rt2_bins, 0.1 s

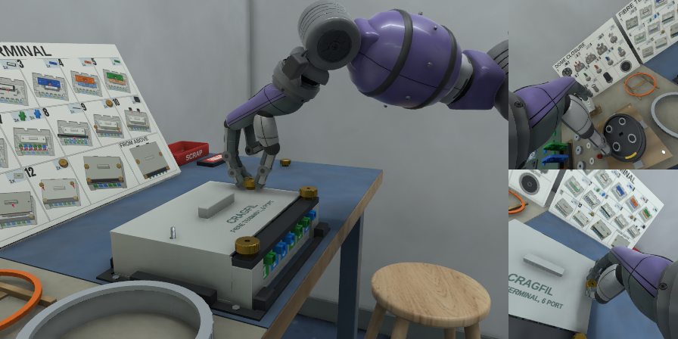R 422 -157 72, 0 1 -100, 99 -14 0, 12, tips 15 33 123, 24 60 125, 4 60 124, -10 43 56. L 411 353 255, 0 0 -100, -100 0 0, 96, tips 15 12 123, 21 -106 124, 4 -106 125, -13 -107 122. Base. Camera 156 400 245, 41 -88 -25, -91 -42 -1

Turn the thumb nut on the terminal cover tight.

0 128 128 128 128 128 116 255 128 128 128 128 128 128 128 128 128 128 128 128 128 128 128 128 128 128 0 128 128 128 128 128 128 128 128 128 128 128 128 128 128 128
